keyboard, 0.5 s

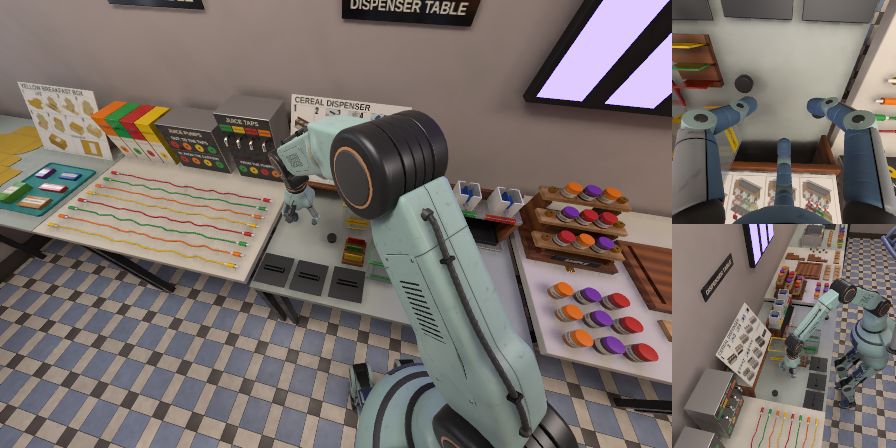R -106 601 472, 4 99 10, -76 -4 65, 63, tips 0 -43 147, 33 19 147, -33 19 147. Base. Camera 721, 0 81 59, 100 0 0

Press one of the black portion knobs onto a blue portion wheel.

> a63 f68 w75 i2 q24 x18 thumb 0 4 -1 index -5 -3 -1 middle 4 -3 -1
